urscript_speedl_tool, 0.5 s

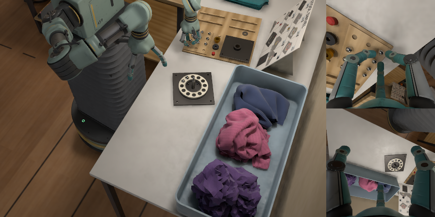R -97 993 864, 0 100 0, 55 0 83, 142, tips 0 -82 147, 71 41 147, -71 41 147. L 105 1276 1248, 0 100 0, -73 0 -69, 26, tips 0 21 146, 18 -10 147, -18 -11 147. Base. Camera 2110, -2 83 55, 100 2 0

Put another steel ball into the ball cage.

speedl(in_tool([0.000, -0.001, 0.000, 0.00, 0.00, 0.00]), a=5) # right
rq_move(0) # right
set_thumb([0.000, 0.000, 0.000]) # right
set_index([0.000, 0.000, 0.000]) # right
set_middle([0.000, 0.000, 0.000]) # right
speedl(in_tool([0.001, 0.001, 0.010, 0.00, 0.00, 0.00]), a=5) # left
rq_move(208) # left
set_thumb([0.000, 0.000, 0.000]) # left
set_index([0.000, 0.000, 0.000]) # left
set_middle([0.000, 0.000, 0.000]) # left
set_base([0.000, 0.000, 0.000])
